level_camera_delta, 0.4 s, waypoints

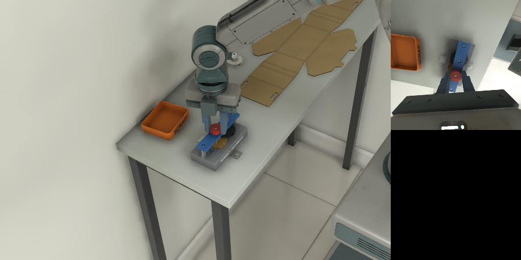R -24 884 884, 0 100 0, 96 0 -28, 27. Camera 961, -6 71 70, 100 8 0

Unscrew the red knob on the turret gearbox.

R500499500499386500473
